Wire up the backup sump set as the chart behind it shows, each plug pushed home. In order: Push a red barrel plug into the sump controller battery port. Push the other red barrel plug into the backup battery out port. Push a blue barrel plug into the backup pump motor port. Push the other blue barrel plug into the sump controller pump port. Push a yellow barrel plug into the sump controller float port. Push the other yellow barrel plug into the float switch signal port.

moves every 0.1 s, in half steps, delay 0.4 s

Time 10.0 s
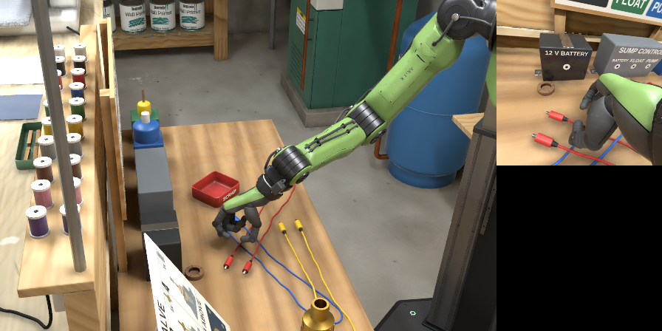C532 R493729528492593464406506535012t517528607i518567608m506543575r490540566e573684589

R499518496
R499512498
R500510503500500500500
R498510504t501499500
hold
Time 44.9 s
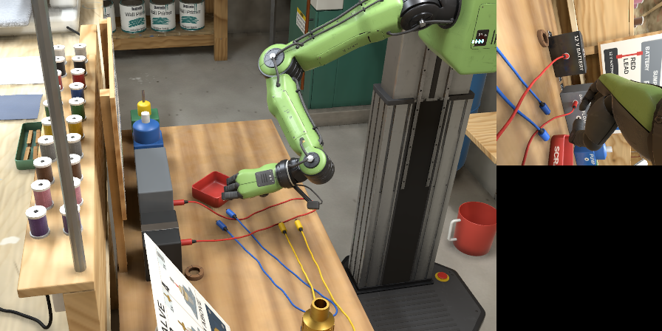C532 R491716558449564558416479449009t518530606i518564608m507544575r490540566e519652606

R498504501502500499500
hold
hold
R507510502498500497500
R512522503497500492500
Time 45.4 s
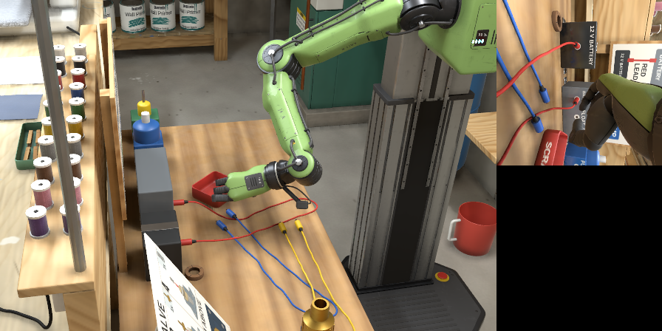C532 R486718562447558562419487443009t518530606i518564608m507544575r490540566e519652608

R518534504496500488500
R519542505495502486500
R519546505495502486500
R515546503493500488500
R510540503494500489500
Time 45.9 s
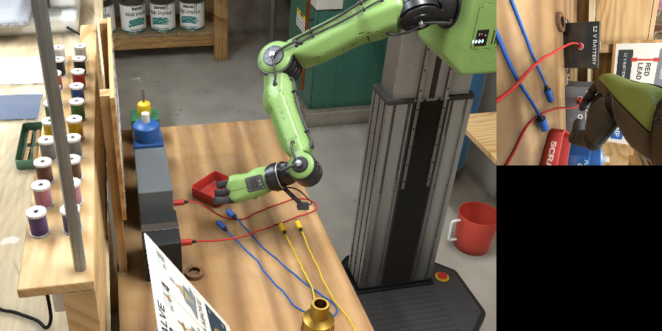C532 R488722563449561561418489443009t518530606i518564608m507544575r490540566e520654609

R506530501497502492500
R503522500498500494500
R501514502
R498510507
R495508509
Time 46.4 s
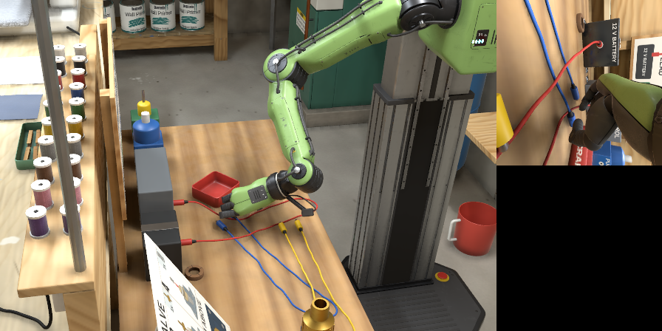C532 R492733564457568559417496444009t518530606i518564608m507544575r490540566e524660611

R496504508
hold
Ri499501501
hold
hold
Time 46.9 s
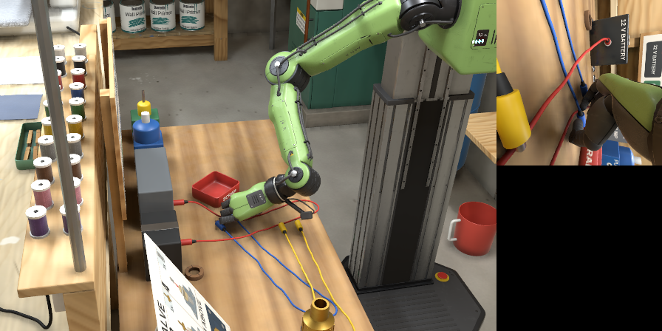C532 R492736565458570558417497444008t518530606i518563607m507544575r490540566e525661612

hold
Rt500504501i500497501
Ri500496501
Rt500504500i500495500
Ri501495500
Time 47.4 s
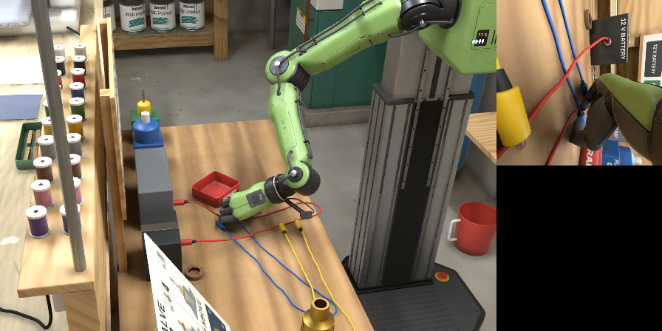C532 R492736565458570558417497444008t517530606i518563607m507544575r490540566e525660612

Rt500502500i500500499
Rt500499499i500497499r500500499
Rt501503497i501494497m500500497r500500497
R500502503t501506496i502490496
Rt501507497m500500497r500500497
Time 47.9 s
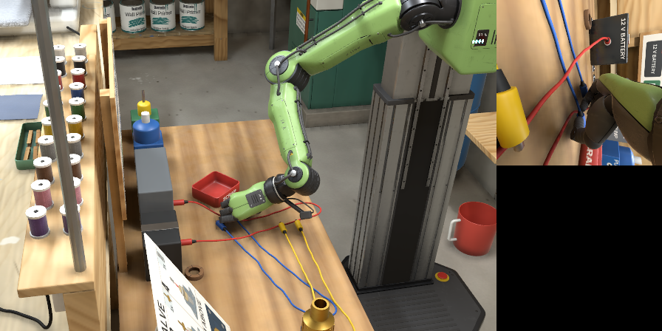C532 R491736565458570558417497444003t517534607i518561608m507544575r490540566e525660612

Rt501507497i502491496m500500497r500500497
Rm500500497
Ri501490496m500500497r500500497
Rm500500497
Rt501507496m500500497r500501497
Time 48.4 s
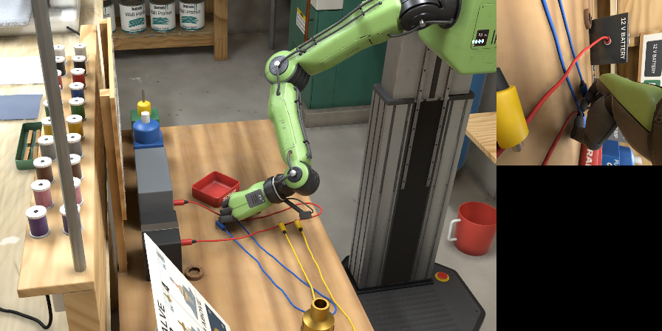C532 R491736565458570558417497444002t518535605i519560607m507544571r490540562e524660612

hold
Rt501508496m500500497r500501498
R501500502t501510495i502488494m500501498r500501498
R500480503504498505500t501513493i503485492r500501499
R495460504507494510500t501514492r500501500
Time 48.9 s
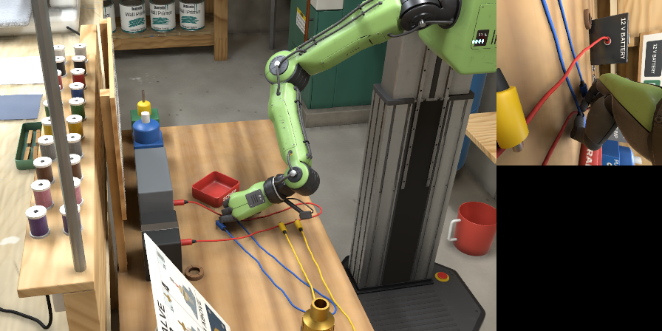C532 R491736565458570558417497444002t518535606i518560608m507544566r490541558e524660612

R487448503511484511500t502515491i504484490m500500501r500500501
R482450503517478509500t502516491
R478460504520474507500t502517490i504483489
R475474504521474504500
R475484504521474501500
R476490505523474500500t502519488i504482488
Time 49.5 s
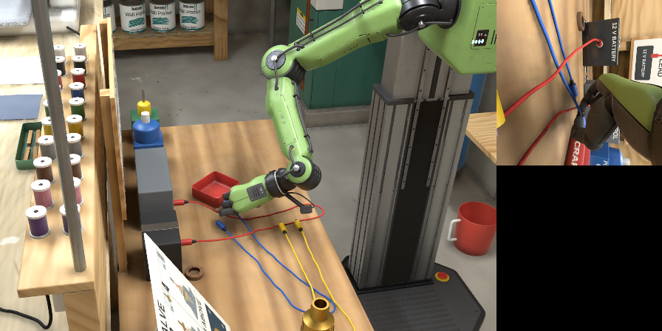C532 R488727566447562559423496436002t518534606i518559608m507544565r490542557e519652612

R476494505523474500500
R476498505522476499500t502520488i504481488m500500499
R478502504523476497500t502520487i504480487
R478504504523476497500
R480504503520476497500t503521486i504480485r500501499
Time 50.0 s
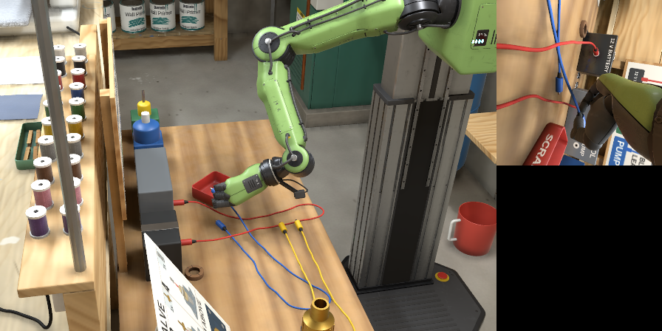C532 R481722567432549555441509419002t518535606i518559608m507545565r490542557e514641610

R482504503519478495500
R484504502518482497500t503522485i504479484m500501499
R488504501513488497500
R494502502506494498500
hold
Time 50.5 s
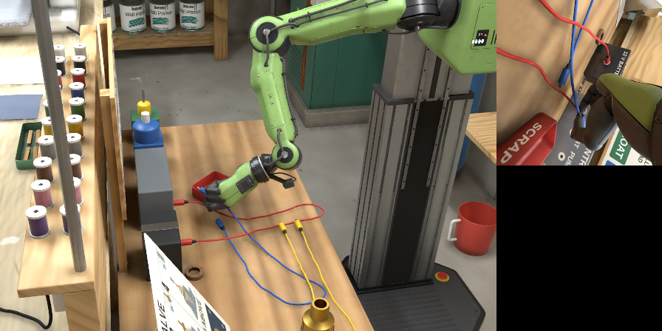C532 R476722567423541549459525413002t518535607i519559609m507544564r490543557e512634607

hold
hold
R500496500
R500484500e500486500
R500468500e501470502
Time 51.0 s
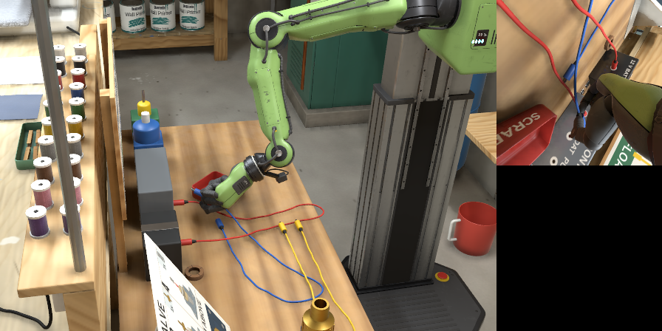C532 R473723567419538545466533412002t518535607i519559609m507545563r490543556e512633606

R500452500e499452498
R501442502e497442490
R500442500e497442490
R500448500e498448494
R500450500e499452498
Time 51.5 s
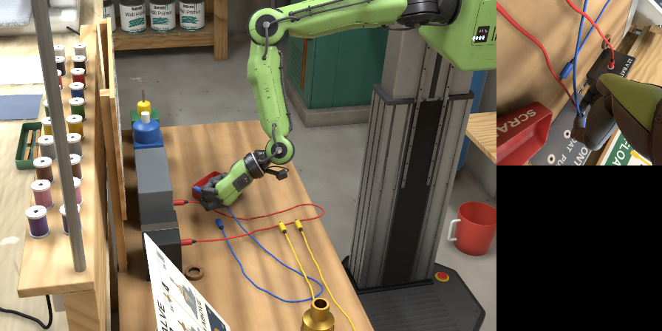C532 R473718567420538545466533412002t518535607i519559609m507545563r490543556e512627606

R500452500e500456500
R500460500e503466508
R500476500e503482510
hold
hold
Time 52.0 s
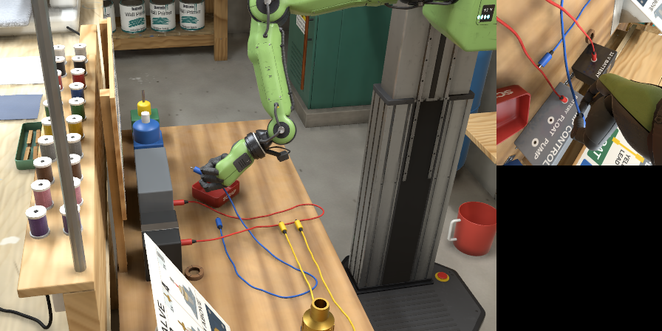C532 R473704567419538545466532411002t518535607i519559609m507545563r490543556e511613605

hold
hold
hold
B500500495
B500500482
